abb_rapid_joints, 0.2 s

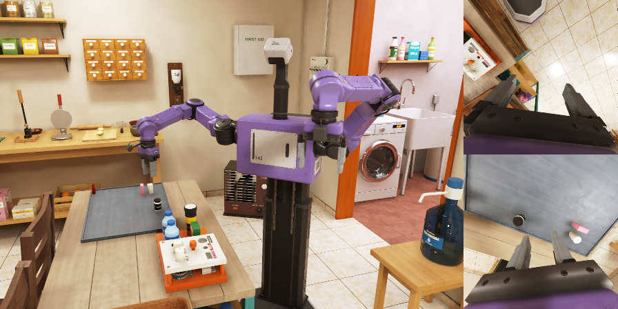R joints 67 127 108 124 71 99 -19, 264 -534 1004, 0 0 -100, -23 -97 0, 42. L joints 152 33 38 79 -4 -115 62, 519 273 1231, 0 0 -100, 0 100 0, 94. Torso joints 766. Base. Camera 1445 456 1534, -86 -42 -29, -44 90 0
T_ROB_R: MoveAbsJ [67.5,127.3,108.4,124.0,70.8,99.3,-19.2], vmax, fine, tool0;
T_ROB_R: g_MoveTo 42.5;
T_ROB_L: MoveAbsJ [152.4,33.1,37.6,79.3,-3.6,-115.3,62.0], vmax, fine, tool0;
T_ROB_L: g_MoveTo 94.0;
Set_torso [766.4];
Set_base [0.0,0.0,0.0];

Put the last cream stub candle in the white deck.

T_ROB_R: MoveAbsJ [68.5,135.7,102.7,120.6,73.0,95.8,-26.8], vmax, fine, tool0;
T_ROB_L: MoveAbsJ [152.4,33.1,37.7,79.5,-3.7,-115.1,62.0], vmax, fine, tool0;
Set_base [0.2,0.0,0.0];
